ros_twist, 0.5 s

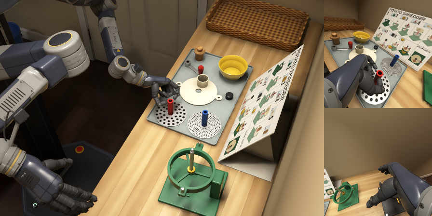R 525 -318 1220, 31 59 -74, 88 -47 -1, 96, tips 15 -12 123, 21 106 124, 4 106 125, -13 107 122, -28 104 102. L 457 240 870, 68 -35 -64, -45 -89 1, 18, tips 17 -24 107, 17 -70 108, 6 -44 74, -10 -41 66, -21 -39 60. Base. Camera 917 -597 1997, -33 55 -77, 87 48 -3

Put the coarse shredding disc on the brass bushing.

right_twist: {linear: {x: 0.000, y: -0.001, z: 0.000}, angular: {x: 0.00, y: 0.00, z: 0.00}}
right_gripper: {position: 0.096}
right_thumb: {thumb_x: 0.000, thumb_y: 0.000, thumb_z: 0.000}
right_index: {index_x: 0.000, index_y: 0.000, index_z: 0.000}
right_middle: {middle_x: 0.000, middle_y: 0.000, middle_z: 0.000}
right_ring: {ring_x: 0.000, ring_y: 0.000, ring_z: 0.000}
right_little: {little_x: 0.000, little_y: 0.000, little_z: 0.000}
left_twist: {linear: {x: 0.014, y: -0.007, z: -0.012}, angular: {x: 0.01, y: 0.00, z: 0.00}}
left_gripper: {position: 0.010}
left_thumb: {thumb_x: 0.000, thumb_y: -0.004, thumb_z: 0.000}
left_index: {index_x: 0.003, index_y: 0.013, index_z: 0.000}
left_middle: {middle_x: 0.000, middle_y: 0.000, middle_z: 0.000}
left_ring: {ring_x: 0.000, ring_y: 0.000, ring_z: 0.000}
left_little: {little_x: 0.000, little_y: 0.000, little_z: 0.000}
cmd_vel: {linear: {x: 0.000, y: 0.000}, angular: {z: 0.000}}
